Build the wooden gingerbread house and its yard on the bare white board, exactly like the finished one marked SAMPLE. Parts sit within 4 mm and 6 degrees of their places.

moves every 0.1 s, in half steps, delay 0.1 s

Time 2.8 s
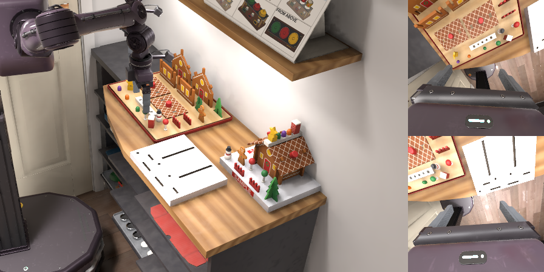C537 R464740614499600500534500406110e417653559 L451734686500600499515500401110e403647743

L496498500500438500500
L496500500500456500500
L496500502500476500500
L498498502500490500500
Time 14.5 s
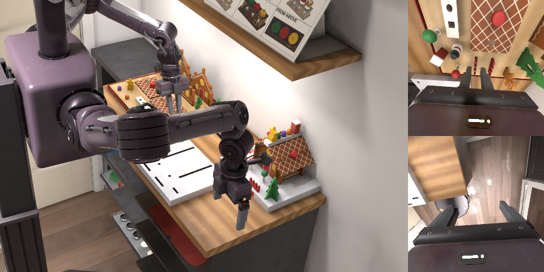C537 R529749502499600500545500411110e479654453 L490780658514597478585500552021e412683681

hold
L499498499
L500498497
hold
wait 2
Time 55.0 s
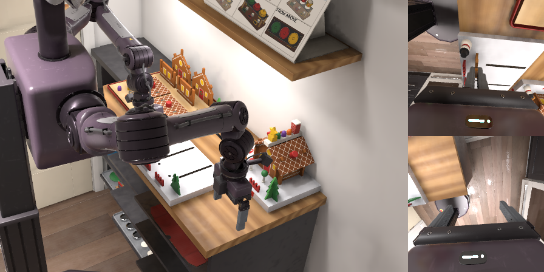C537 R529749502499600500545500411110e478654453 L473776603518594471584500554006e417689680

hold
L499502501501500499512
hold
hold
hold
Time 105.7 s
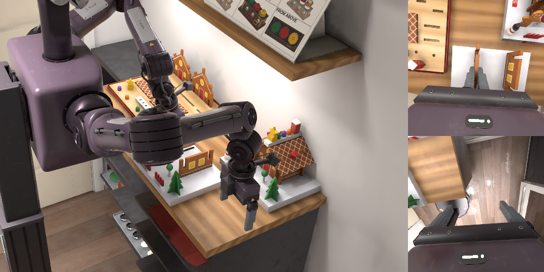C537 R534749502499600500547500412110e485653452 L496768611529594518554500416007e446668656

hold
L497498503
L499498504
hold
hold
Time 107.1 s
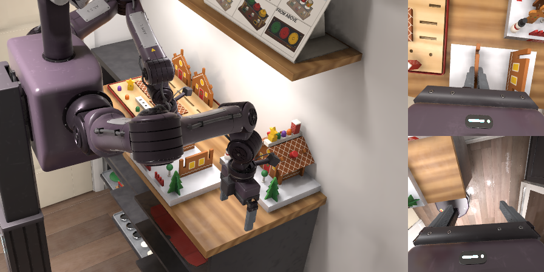C537 R534749502499600500547500412110e485653452 L495774612529594518554500416007e447671656

hold
L497502500499500499511
hold
R497498500
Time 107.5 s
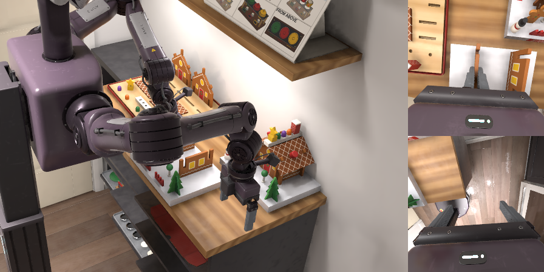C537 R534749502499600500547500412110e485653452 L495774612529594518554499416008e447671656

hold
hold
L497498503
L497486503
L497464503
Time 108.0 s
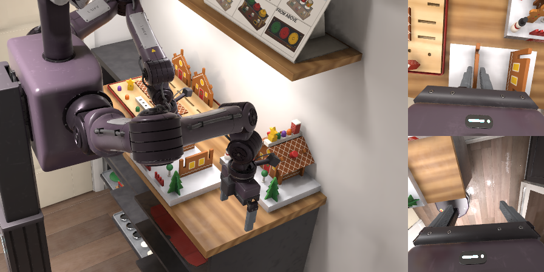C537 R534749502499600500547500412110e485653452 L495774612529594518554499416018e447671656

L500452517501500499500
L503456545504500496500
L508472571506500492500
L510492583507502487500e448496538
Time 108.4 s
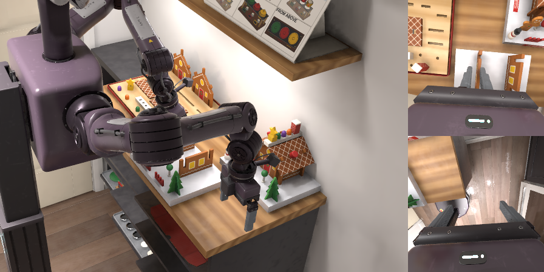C537 R534749501499600500547500412110e485653452 L496765618532593520554500416018e439666661

L508504585507502487500
L508506576507500490500
L505506559504500493500
L503504540503500494500
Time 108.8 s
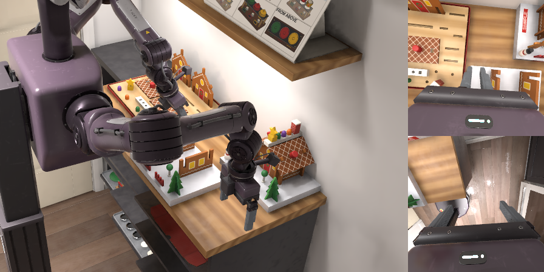C537 R534749502499600500547500412110e485653452 L499766636539589524553500415018e428668668

L500502523
L499500510
hold
hold
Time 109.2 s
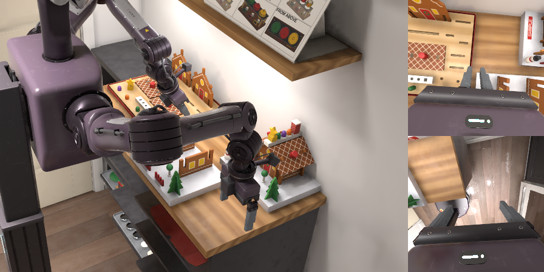C537 R534749502499600500547500412110e485653452 L499766640541588525553499415018e426668670

B499500500
L497500500 B490499500
B476497500
B465495501
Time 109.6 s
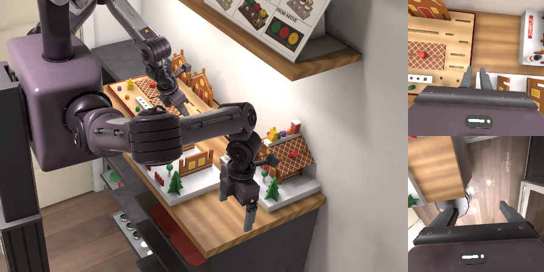C537 R531749500499600499547500412110e480653449 L497767638540588524553499415018e422668667

B464495501
B473496501
B488498500
hold
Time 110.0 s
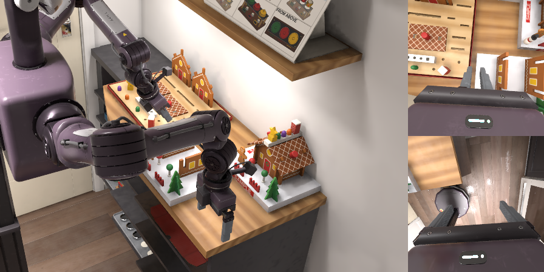C537 R518748491500600501547501412110e472653442 L484765629541587525553500415018e413669660

hold
hold
hold
hold
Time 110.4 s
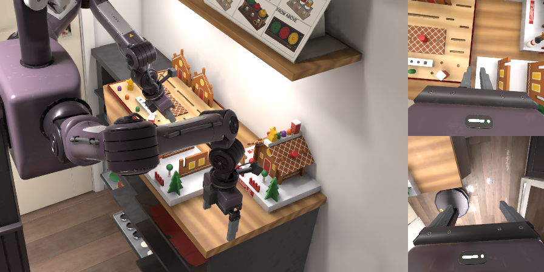C537 R522749493499600500547500412110e472653442 L487767631540588525553499415018e413669660

hold
hold
hold
hold
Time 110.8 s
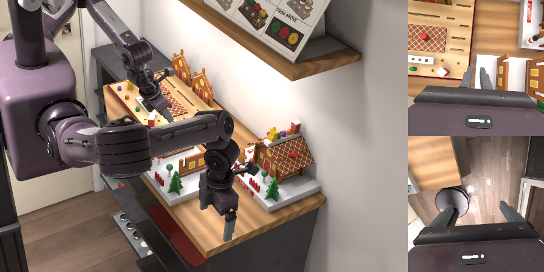C537 R521749492499600500547500412110e472653442 L486766631540588525553499415018e413669660

L504494521501500499506
L508486542501500496500
L517482565504500493500
L522478582507500490500e452522525
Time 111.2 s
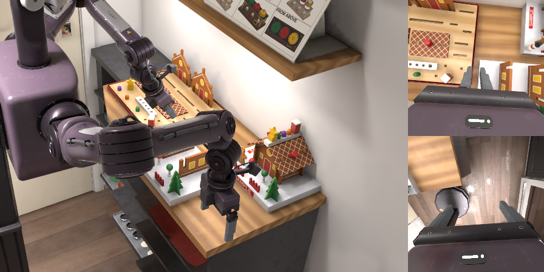C537 R521749492499600500547500412110e472653442 L489764639543586527553500415018e408669663

L529476592506500489500e449526525
L529478595506500489500
L528476593507502487500
L528476591507502487500e465524513
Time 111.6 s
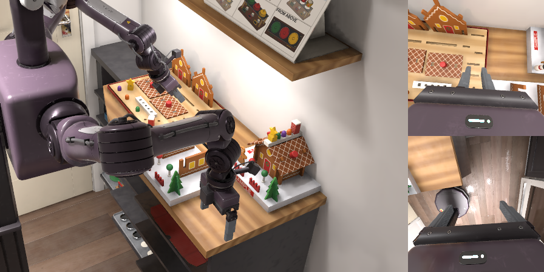C537 R521749493499600500547500412110e472653442 L496760660550581530553499415024e398673667

L528474591507500487500e472528511
L528476593509500489500e483514506
L528476593509500489500
L526476589507500487500
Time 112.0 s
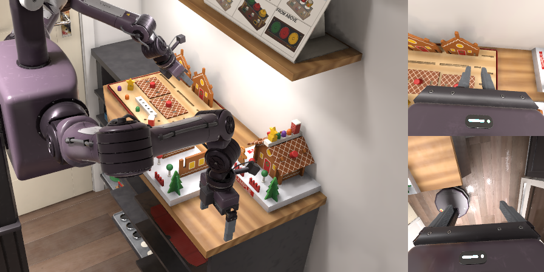C537 R521749493499600500547500412110e472653442 L503755680557575535552500415024e393677669

L525478579504500490500
L521482567503500494500
L512486547503500497500
L507490530
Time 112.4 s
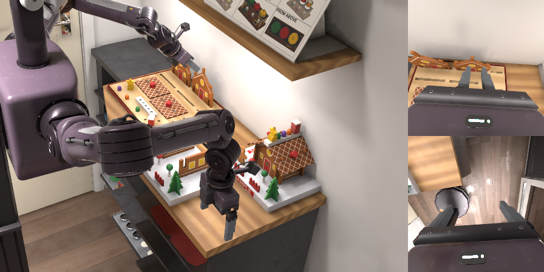C537 R521749493499600500547500412110e472653442 L507751696560571536552500415024e393678669

L503494514
hold
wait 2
L497498500
L503506503
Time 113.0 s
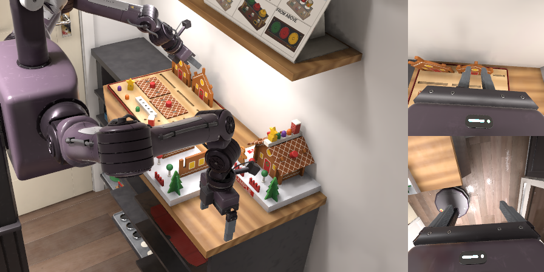C537 R521749493499600500547500412110e472653442 L508751697560571537552500415024e394678669

L514520509501500499500
L521530513
L524532516
L523526514
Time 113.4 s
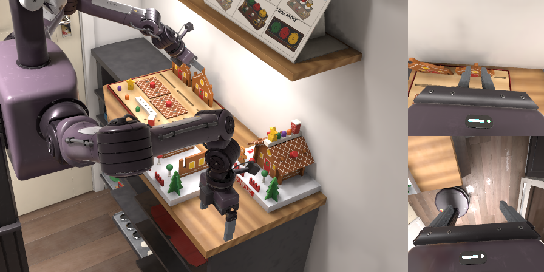C537 R521749493499600500547500412110e472653442 L512756700560571537552500415024e400681668

L520522511
L513514507
hold
hold
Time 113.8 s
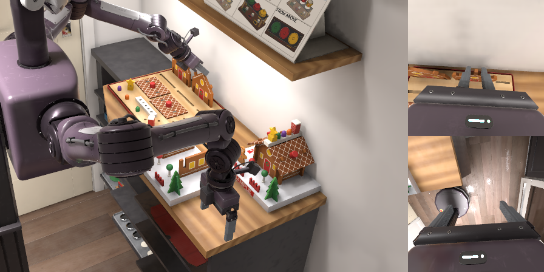C537 R521749493499600500547500412110e472653442 L516760702560571537552500415024e404683667

L496496499499500499476
hold
hold
hold
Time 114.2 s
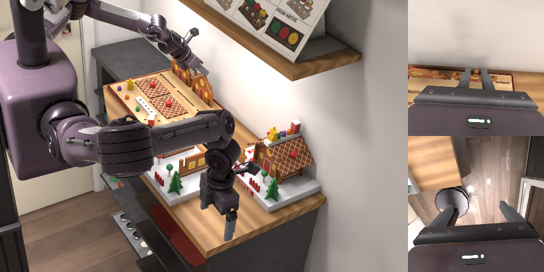C537 R521749493499600500547500412110e472653442 L516760702561570537552499415024e403683667

hold
hold
hold
hold
hold
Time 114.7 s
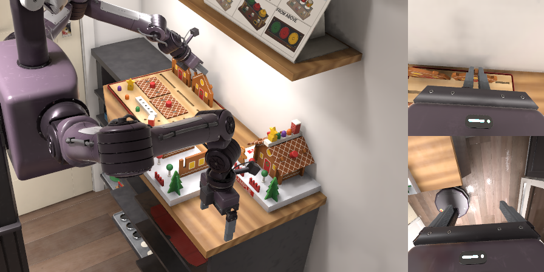C537 R521749493499600500547500412110e472653442 L516760702561570537552499415009e403683667

L497488500
L497476497e506486497
L497470480
L497472458
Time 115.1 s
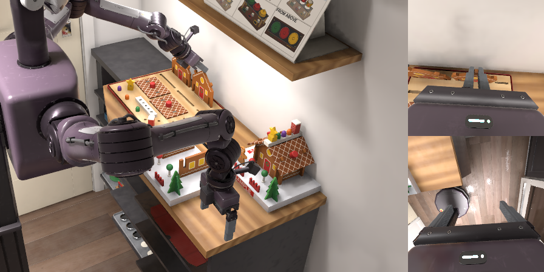C537 R521749493499600500547500412110e472653442 L516756701561571537552499415009e403680667

L495472432
L496470411
L495472401
L495472398
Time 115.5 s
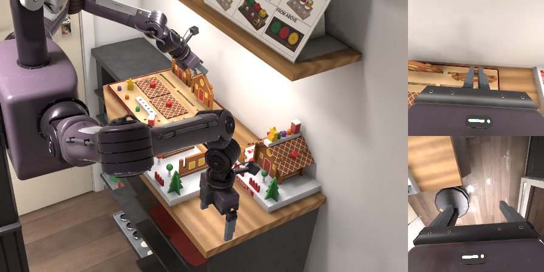C537 R521749493499600500547500412110e472653442 L515750683561570537552499415009e401677667

L495472398e526480489
L495472398e534474483
L495472398500498500500
L493472400
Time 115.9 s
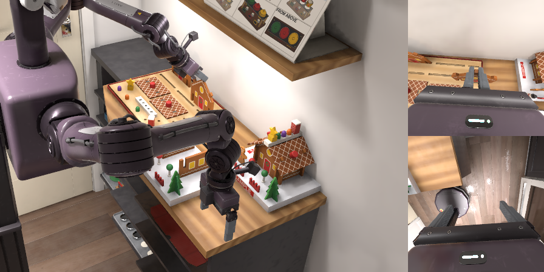C537 R521749493499600500547500412110e472653442 L514744660561570537553499415009e407672664

L493470400
L493472400
L495472401
L496472400e562470452
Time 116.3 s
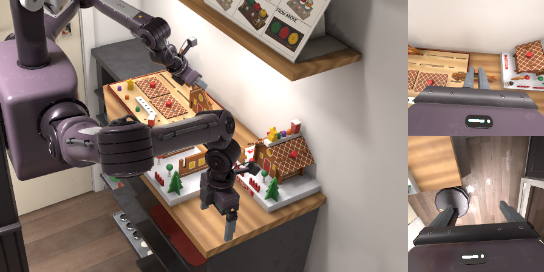C537 R521749493499600500547500412110e472653442 L513738638561570537553499415009e417667658

L495472398e564464442
L493476400e560452430
L493488408e551444421
L492498421e541450422
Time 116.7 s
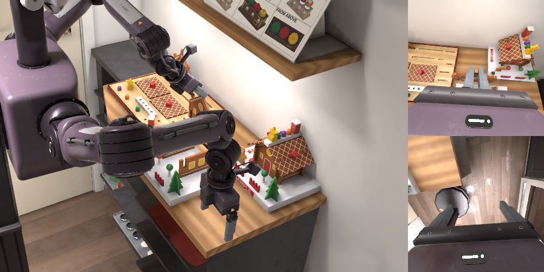C537 R521749492499600500547500412110e472653442 L513734616560570538553500415009e429656643

L495504443e529464438
L495504466e519484459
L496502484
hold
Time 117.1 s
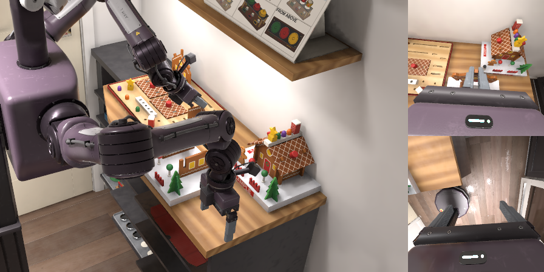C537 R521749492499600500547500412110e472653442 L513735606560570537553500415009e433651634

L497498500500500500500
hold
L497498500
L499506501500498500500
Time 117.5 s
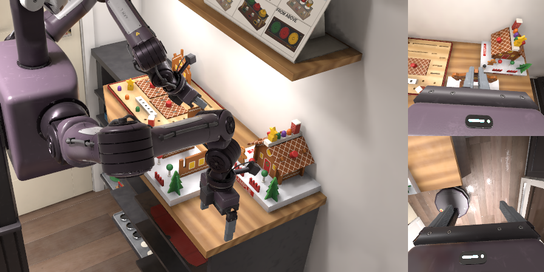C537 R521749492499600500547500412110e472653442 L513735606560571537553500415009e433651634

L499514501
L499516501
L499514501
L497514500
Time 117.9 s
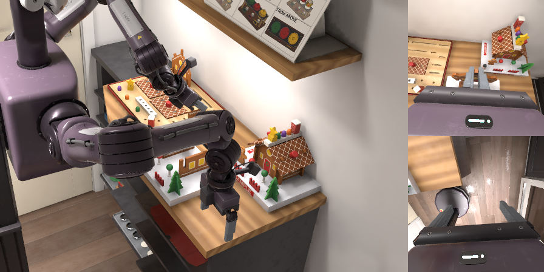C537 R521749492499600500547500412110e472653442 L513738607560571538554500416009e435653633

L497514500500500500500
L496508501
L496502501
hold
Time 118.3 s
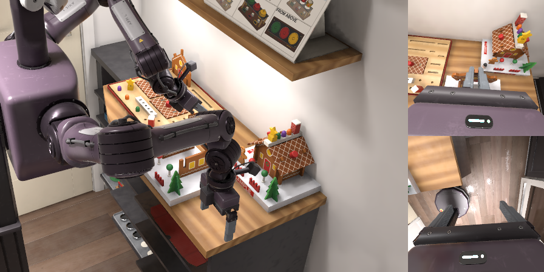C537 R521749492499600500547500412110e472653442 L513741607560571538554500416009e436654633

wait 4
L494498500
hold
hold
hold
L497514500
